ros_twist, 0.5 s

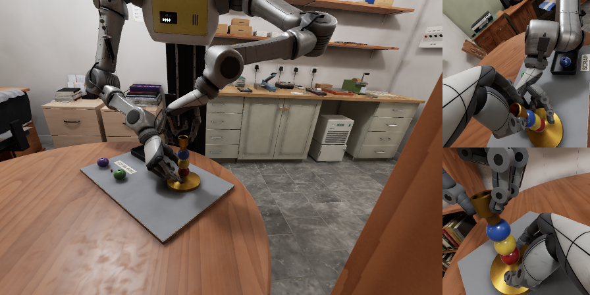R 539 47 43, 8 74 -66, 99 -13 -3, 27, tips 14 20 134, 17 80 136, 7 47 79, -11 44 70. L 536 53 161, 0 1 -100, -9 100 1, 21, tips 15 -31 134, 25 -67 134, 6 -70 134, -11 -45 61. Base. Camera 1071 120 392, -90 8 -43, 5 100 6

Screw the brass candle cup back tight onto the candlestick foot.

right_twist: {linear: {x: 0.001, y: 0.000, z: 0.000}, angular: {x: 0.00, y: 0.00, z: 0.00}}
right_gripper: {position: 0.026}
right_thumb: {thumb_x: 0.000, thumb_y: 0.000, thumb_z: 0.000}
right_index: {index_x: 0.000, index_y: 0.000, index_z: 0.000}
right_middle: {middle_x: 0.000, middle_y: 0.000, middle_z: 0.000}
right_ring: {ring_x: 0.000, ring_y: 0.000, ring_z: 0.000}
left_twist: {linear: {x: 0.000, y: 0.000, z: 0.000}, angular: {x: -0.01, y: 0.00, z: -1.94}}
left_gripper: {position: 0.007}
left_thumb: {thumb_x: -0.002, thumb_y: 0.000, thumb_z: 0.000}
left_index: {index_x: 0.000, index_y: 0.000, index_z: 0.000}
left_middle: {middle_x: 0.001, middle_y: 0.002, middle_z: -0.001}
left_ring: {ring_x: 0.000, ring_y: 0.000, ring_z: 0.000}
cmd_vel: {linear: {x: 0.000, y: 0.000}, angular: {z: 0.000}}
